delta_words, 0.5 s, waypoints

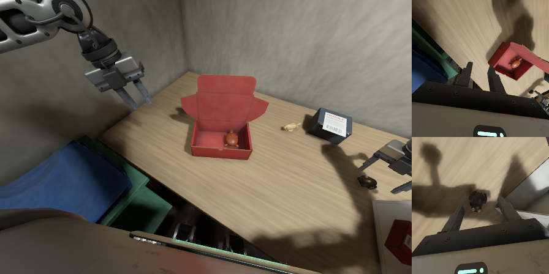R 550 424 166, 5 99 -11, 44 -12 -89, 75. L -188 252 326, 22 97 4, 94 -23 26, 35. Base. Head 10 52. Camera 475, 0 79 62, 100 0 0

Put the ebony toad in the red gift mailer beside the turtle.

R down 27 tipaway 0 L right 0 B500500500
